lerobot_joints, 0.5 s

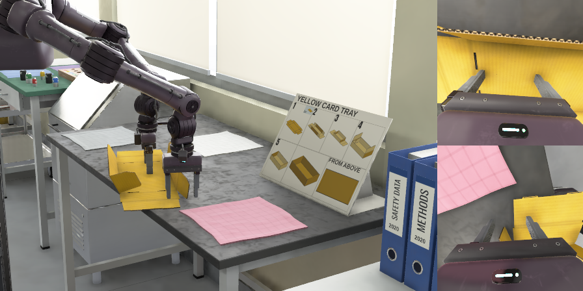R joints 63 37 -95 67 -62 -11 26, 509 -254 828, 0 1 -100, -100 -3 0, 70. L joints 62 22 -101 79 -63 -22 146, 424 77 815, 0 0 -100, 3 -100 0, 110. Torso joints 859. Base. Camera 342 -2146 1523, 14 95 -28, 99 -14 0
{"right_j1.pos": 63.4, "right_j2.pos": 37.1, "right_j3.pos": -94.8, "right_j4.pos": 66.7, "right_j5.pos": -62.2, "right_j6.pos": -10.7, "right_j7.pos": 26.2, "right_grip.pos": 63, "left_j1.pos": 61.8, "left_j2.pos": 21.7, "left_j3.pos": -101.0, "left_j4.pos": 78.9, "left_j5.pos": -63.2, "left_j6.pos": -21.5, "left_j7.pos": 146.1, "left_grip.pos": 100, "t1.pos": 858.7, "forward.pos": 0.0, "left.pos": 0.0, "turn_left.pos": 0.0}

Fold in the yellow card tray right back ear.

{"right_j1.pos": 63.2, "right_j2.pos": 36.6, "right_j3.pos": -96.3, "right_j4.pos": 71.8, "right_j5.pos": -61.8, "right_j6.pos": -12.9, "right_j7.pos": 31.5, "right_grip.pos": 63, "left_j1.pos": 61.0, "left_j2.pos": 21.1, "left_j3.pos": -101.7, "left_j4.pos": 77.3, "left_j5.pos": -61.9, "left_j6.pos": -21.3, "left_j7.pos": 144.7, "left_grip.pos": 100, "t1.pos": 858.5, "forward.pos": 0.0, "left.pos": 0.0, "turn_left.pos": 0.0}
